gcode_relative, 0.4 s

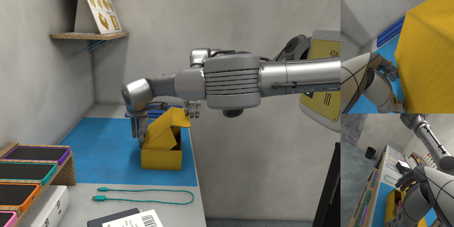R 494 -103 1017, 2 20 -98, 25 95 20, 80, tips 11 3 134, 25 99 135, 7 99 135, -11 99 132. L 694 -66 916, 0 0 -100, -14 99 0, 54, tips 13 -16 134, 24 -85 136, 6 -86 135, -12 -86 132. Base. Camera 591 745 1316, 0 -94 -34, -100 -1 3

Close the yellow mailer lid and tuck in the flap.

T1 G91 G1 X-6.0 Y0.0 Z-33.1 A0.1 B-1.0 C0.1 S80.3
T2 G91 G1 X0.0 Y0.0 Z0.0 A0.0 B0.0 C0.0 S53.8
